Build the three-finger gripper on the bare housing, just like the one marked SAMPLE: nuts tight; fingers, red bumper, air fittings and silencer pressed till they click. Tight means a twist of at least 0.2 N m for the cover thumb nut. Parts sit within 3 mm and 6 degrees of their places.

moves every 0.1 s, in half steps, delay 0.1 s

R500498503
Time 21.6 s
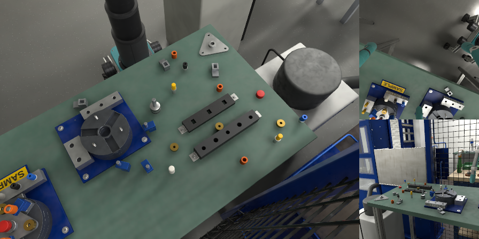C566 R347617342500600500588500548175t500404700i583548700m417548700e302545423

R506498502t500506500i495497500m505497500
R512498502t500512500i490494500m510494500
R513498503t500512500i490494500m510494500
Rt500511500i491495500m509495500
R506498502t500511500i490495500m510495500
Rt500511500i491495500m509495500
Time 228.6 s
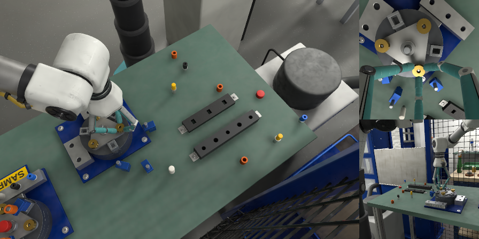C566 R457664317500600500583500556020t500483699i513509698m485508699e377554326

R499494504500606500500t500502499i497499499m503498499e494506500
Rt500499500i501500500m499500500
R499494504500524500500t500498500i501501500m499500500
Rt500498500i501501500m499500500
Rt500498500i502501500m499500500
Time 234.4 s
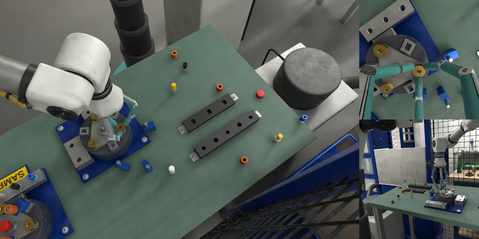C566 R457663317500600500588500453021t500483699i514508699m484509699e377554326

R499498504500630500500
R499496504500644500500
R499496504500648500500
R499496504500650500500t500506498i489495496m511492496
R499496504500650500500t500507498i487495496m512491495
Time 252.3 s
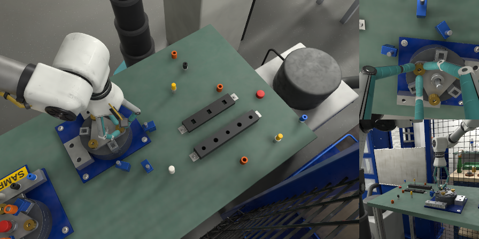C566 R457663317500600500400500493019t500485698i515507699m486508699e377554326

R499500504500646500500
R499500504500646500500
R500500506500646500500
R500500506500646500500e494506500
R500500506500646500500i492498498
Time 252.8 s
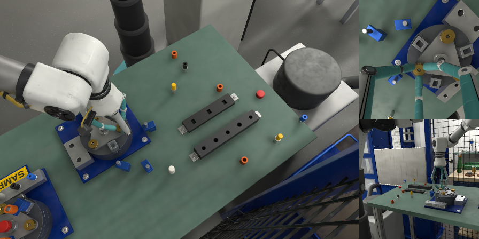C566 R457663317500600500441500580018t500485698i513507699m486508699e377553326

R500500506500640500500t500503499i495499498m504497498
R500500503500602500500t500501500i499500500m501499500
R500500503500560500500t500498501i503501501m498501501
Rt500496501i504502501m496502501
Rt500495501i504503501m495502501
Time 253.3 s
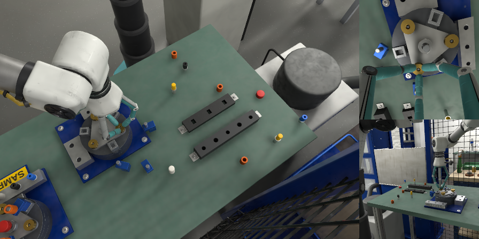C566 R457663318500600500518500598013t500487698i512506698m489507698e376554327

Rt500494501i504503501m495502501
Rt500493501i503502500m497502500
Rt500492501
Rm499501500
R500498503t500499500i502501500m499501500
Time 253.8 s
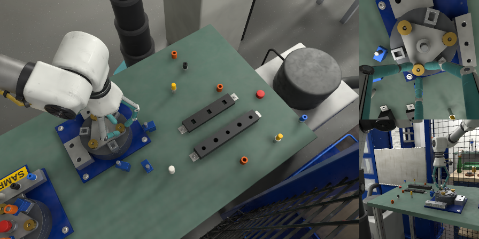C566 R457663318500600500522500598027t500479699i517509699m483510699e376554327

Rt500500501i502502501m498501501
hold
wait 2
R500504503e507492495
R500510503t500503500i498498500m502499500
R500510500t500505500i496497500m504498500
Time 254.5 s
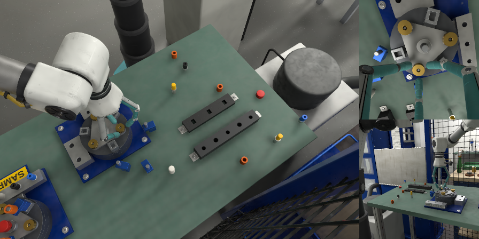C566 R457664317500600500522500598031t500478700i519511699m481511699e377554326

R499508502t500505500i496497500m504498500
Rt500504500i496498500m504498500
Rt500505498i493496498m507496498
Rt500516494i480489492m520489492
Rt500525489i469482484m531482484
Rt500525490i468482484m532482484
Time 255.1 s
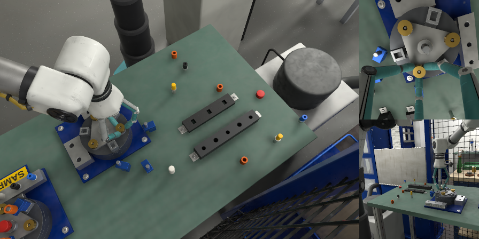C566 R457665317500600500522500598020t500484699i514508699m485508699e377553326

Rt500526490i466481483m534480483
R500496506500504500500t500528488i463480480m537479480
R500496506500508500500t500530487i460478478m539477478
R500496506500512500500
R500496506500512500500
R500496506500514500500i459479478
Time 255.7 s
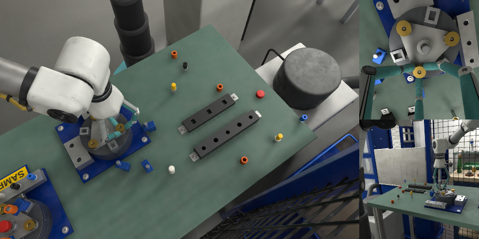C566 R457665317500600500526500597018t500485698i514507699m486508698e378553326

R500496506500514500500
R500496506500514500500
R500496506500514500500
R500496506500514500500
R500496506500514500500
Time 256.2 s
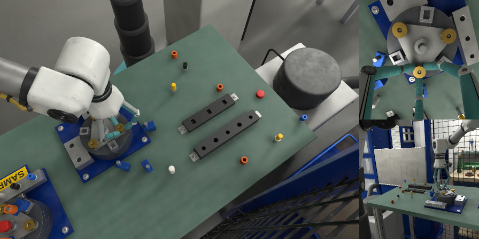C566 R457665317500600500534500594018t500485698i514507699m486508698e378553326

R500496506500514500500
R500496506500514500500
R500496506500514500500i459480478
R500496506500514500500
R500496506500514500500
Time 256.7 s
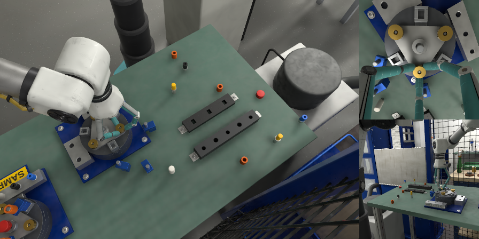C566 R457665317500600500543500590018t500485698i514507699m486508698e378553326

R500496506500514500500
R500496506500514500500
R500496506500514500500i458481478m539476478
R500496506500514500500
R502496504500514500500
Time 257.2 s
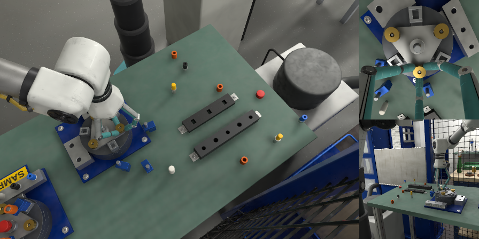C566 R457665317500600500551500586018t500485698i514507699m486508698e378553326

R502496504500514500500
R502496504500514500500
R500496506500514500500
R500496506500514500500
R500496506500514500500
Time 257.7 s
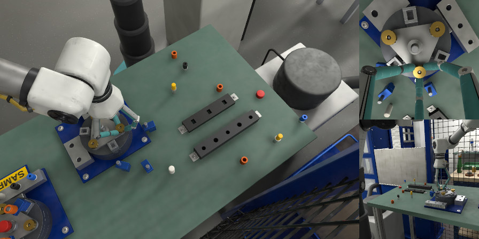C566 R457665317500600500558500581018t500485698i514507699m486509698e378553326

R502496504500514500500
R502496504500514500500
R500496506500514500500i457482477
R500496506498514499500
R500496506498514499500
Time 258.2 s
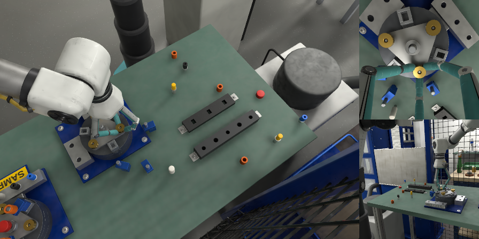C566 R457665317500600500565500576018t500485698i514507699m486509698e378553326

R502496504500514500500
R502496504500514500500
R502496504500514500500
R502496504500514500500
R500496506500514500500t500529488i456482477m538474478
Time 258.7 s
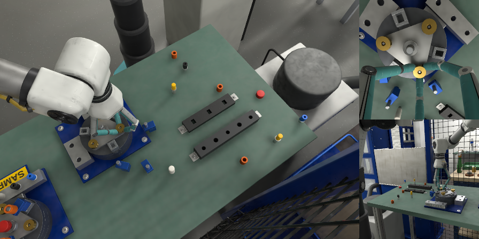C566 R457665317500600500572500570018t500485698i514508699m487509698e378553326

R502496504500516500500
R502496504500514500500
R502496504500514500500
R502496504499514502500
R502496504499514502500i457483477m537472477
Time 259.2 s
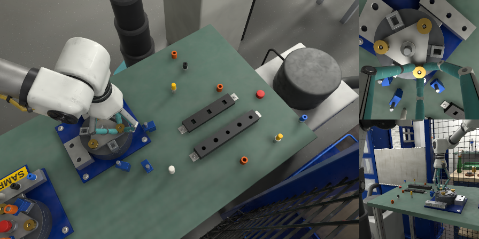C566 R457665317500600500578500563018t500485698i514507699m487510698e378553326

hold
R502496504498506499500
Ri456484477m536470478
hold
hold
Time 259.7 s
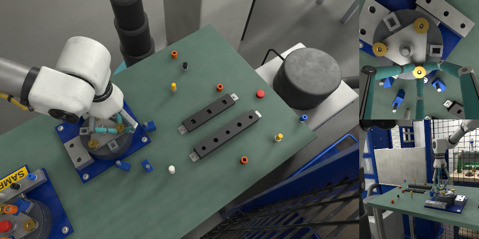C566 R457665317500600500581500559018t500485698i514507698m487510698e378553325

R500496503500504500500
R500496503500508500500i456485477m535469478
R500496503500510500500
R502496504500512500500
R502496504500512500500
R502496504500512500500i455486477m535468477
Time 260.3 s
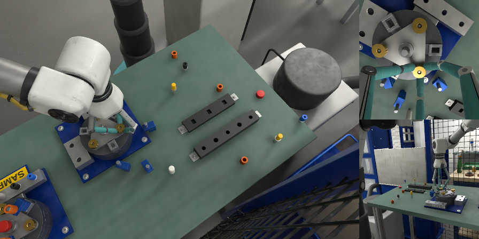C566 R457665317500600500583500555018t500485698i514507698m487510698e378553326

hold
hold
hold
hold
R500496503500504500500i455487477m534467477
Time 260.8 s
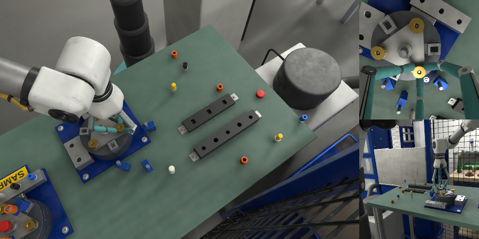C566 R457665317500600500586500551018t500485698i514507698m487510698e378553325

R500496503500508500500
R500496503500510500500
R500496503500510500500
R500496503500510500500
R500496503500510500500
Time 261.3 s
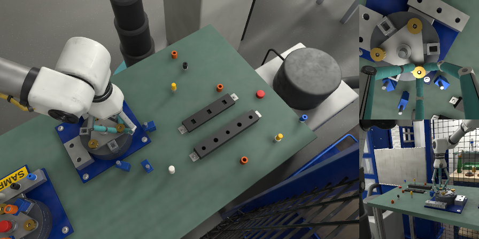C566 R457665317500600500588500547018t500485698i513508698m486509698e378553325

hold
hold
hold
Ri455487477m534466477
hold
hold
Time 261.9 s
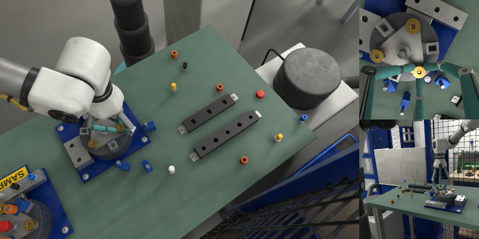C566 R457665317500600500590500545018t500485698i513508698m486509698e378553325

R500496503498506499500
R500496503498508499500
R500496503500510500500
R500496503500510500500
R500496503500512500500
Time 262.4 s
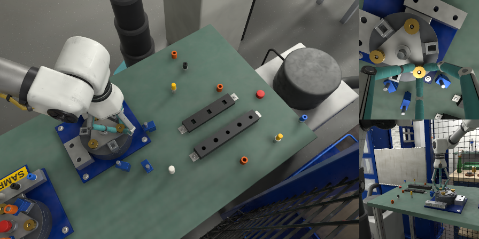C566 R457665317500600500591500542018t500485698i513508698m486509698e378553326

R500496503500512500500
hold
hold
Ri456486478m533465477
hold
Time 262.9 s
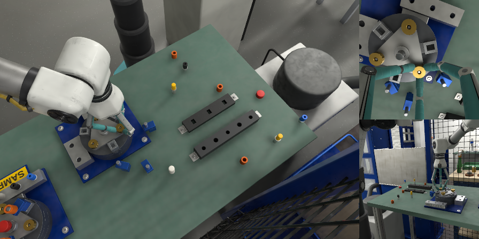C566 R457665317500600500593500537018t500485698i513508698m486509698e378553326

hold
R500496503499518502500
R500496503499532502500
R500496503499546502500
R500496503500548500500t500522492i468487485m529478485
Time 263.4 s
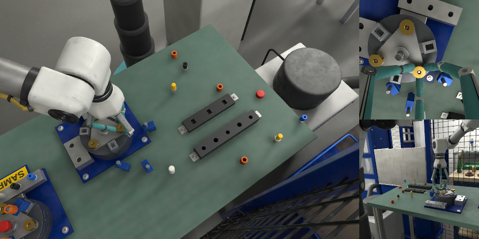C566 R457665317500600500595500531018t500485698i513508698m486509698e378553325

R500496503500538500500t500508498i488496496m509490496
Rt500499500i500501500m499499500
Rt500499500i499503500m497498500
Rt500499500i500503500m496498500
Rt500499500i500503500m497499500
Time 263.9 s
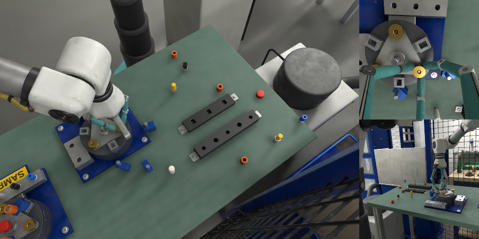C566 R457665317499600500600500510023t500482699i516507699m486512699e378553325

Rt500496500i504503500m496502500
Rt500493500i505503500m496502500
Rt500495500
Rt500498501m498500501
hold
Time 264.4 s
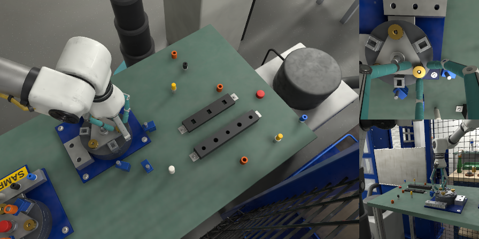C566 R457665317499600500600500509035t500476699i521512699m480512699e378553325

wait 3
R504478498498498499500t500505500i497498501m505497500
R509460489498496499500
R527450465498484499500t500504500i496498500
R546458440500472500500t500503499i496497499m504498499
R567474412500460500500t500501500i498499500m501500500
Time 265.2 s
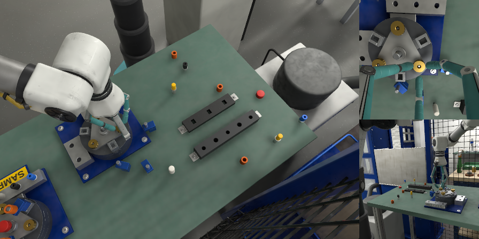C566 R459661315500600500599500512026t500481700i518511700m484509700e378553326

R578488396500456500500
R579504399500454500500
R568518411500456500500m499500500
R549532437499466502500
R531540461497480500500
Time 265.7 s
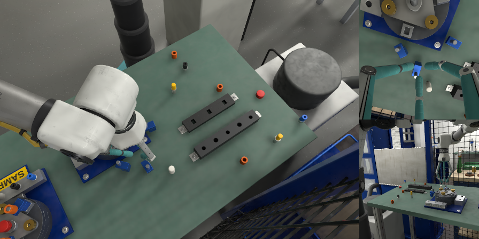C566 R473659297500600501592500539024t500482700i516510700m485509700e391561319

R514532483497490500500
R504518495
hold
hold
hold
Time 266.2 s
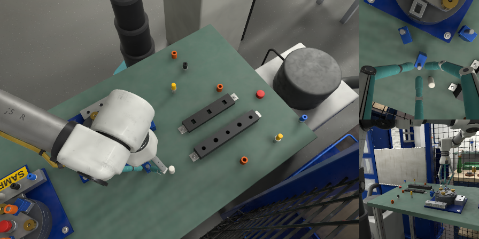C566 R477665291499600500588500548024t500482700i516510700m484509700e396565318

R499512504
R499526504
R499536504
R502534504
R502522504
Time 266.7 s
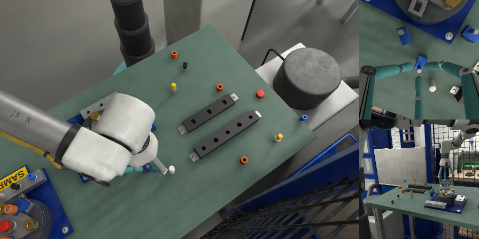C566 R477669291499600500588500548024t500482700i516510700m484509700e397566318

hold
hold
R499498502t500503500i497498500m503499500
Rt500505500i495497500m505498500
Rt500505500m504497500
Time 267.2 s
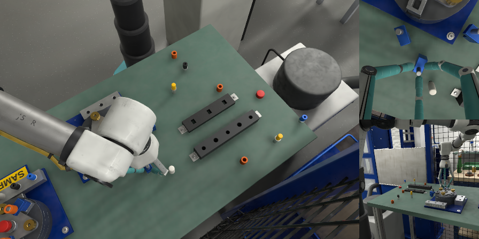C566 R477672291500600500588500548021t500484700i515509700m486509700e398568317

Rt500505500i495497500m504497500
Rt500505500i495497500m504497500
Rt500505500i495497500m505498500
Rt500505500i495497500m505497500
Rt500503499i495497498m505497498
Rt500507497i490494495m510494495
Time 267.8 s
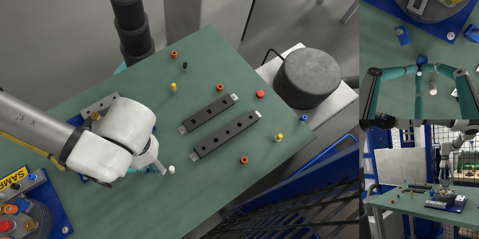C566 R477672291500600500588500548007t500491700i508505701m491505700e398568318

Rt500511495i485491493m515491493
Ri486492493
Rm514492494
hold
hold
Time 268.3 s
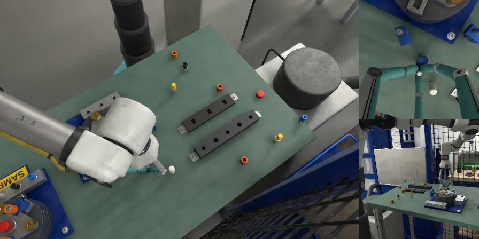C566 R477672291500600500588500548005t500492699i507504699m492505700e398568318

R500478503
R499458504
R491432508500494500500
R479418516500486500500
R457412529500468500500
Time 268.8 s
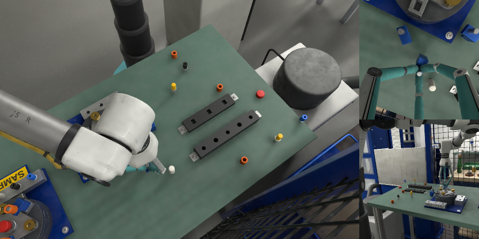C566 R477667291500600500588500548005t500492699i507504699m492505700e396566318

R435414542500452500500
R416422555500438500500
R401432563500434500500e403436549
R396442566502430501500
R393448569502430501500
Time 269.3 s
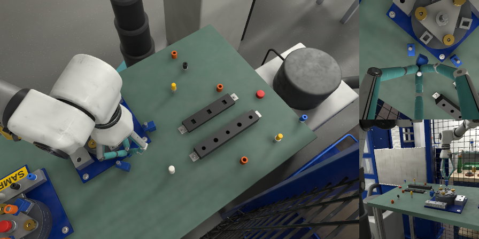C566 R464651298500600499568501573005t500492699i507504699m492505700e382555323

R395452568503430500500
R397456568503432500500
R406468561502432501500e420444579
R418484553502436501500
R442506540502452501500
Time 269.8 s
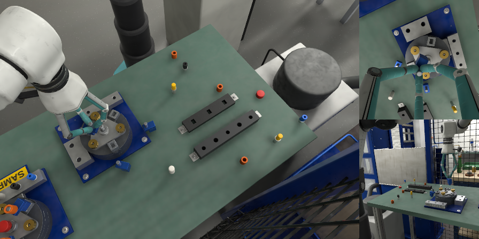C566 R443642311500600499527501596005t500492699i507504699m492505700e363541338

R464524527
R483524514
hold
hold
hold
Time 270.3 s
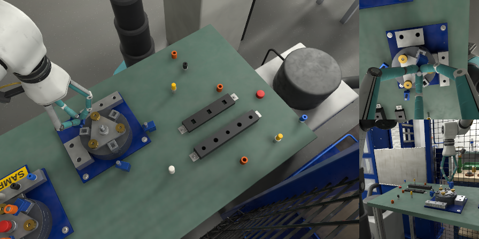C566 R435645316500600500506500600005t500492699i507504699m492505700e358538343

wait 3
R502498501
R503500500
hold
Ri486493494m515491493
hold
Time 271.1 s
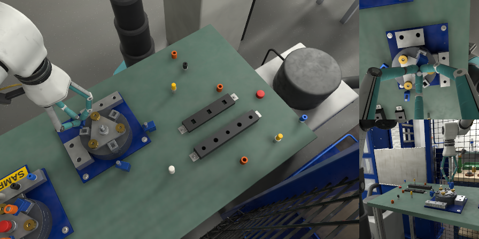C566 R435646315500600500507500600005t500492699i507504699m492505700e358538343

hold
R502508504500496500500
R499522504502492501500
R499530504
R500532503
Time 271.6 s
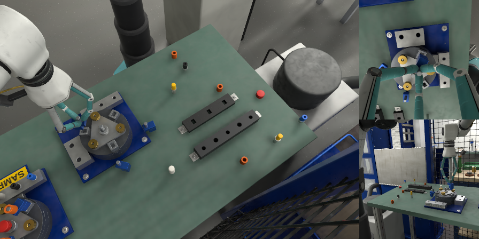C566 R435648316500600500504500600005t500492699i507505699m492505699e359539342

R500526503
R500520503
R500516503
R500512503
R500512503
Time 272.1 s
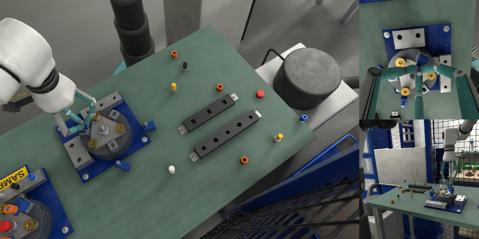C566 R435653316499600501503499600005t500492699i507505699m492505699e361540340

R500510503
R500508503
hold
hold
hold
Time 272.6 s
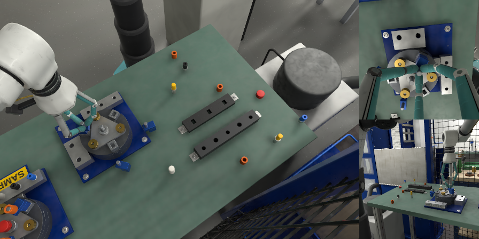C566 R435655316499600501503499600005t500492699i507505699m492505699e361540340

hold
Rt500515494i480489490m522488489
Rt500518493i475486488m526486487
R502504504t500519492m526485486
R502510504i475486487
R500516503
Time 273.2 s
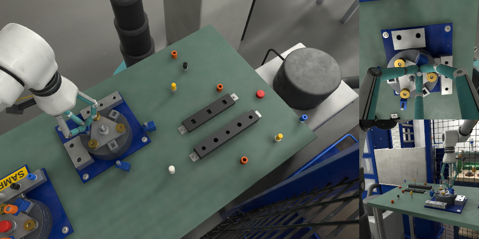C566 R435656316499600501503499600004t500492699i507504699m492505699e361540340

R500520503
R497524503
R497526503
R499526502i475486488m524486488
hold
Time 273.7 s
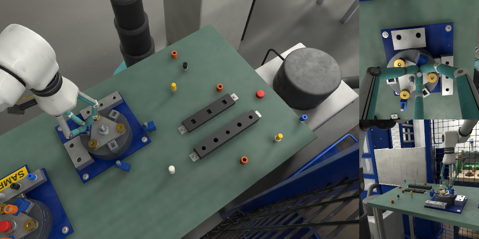C566 R435657316500600500503500600003t500492698i507504698m492504698e362540339

R500516503
R500508503
R500498503e495506503
R500492503
R500488503
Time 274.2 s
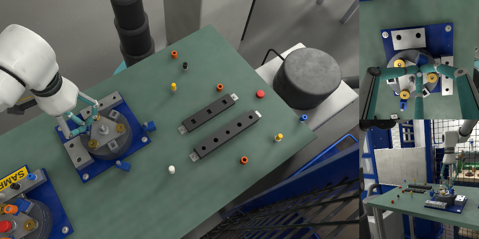C566 R435656316499600501503499600004t500492698i507504698m492505698e362541339

R500486503
hold
hold
hold
R502492504t500509497i487492495m513492495
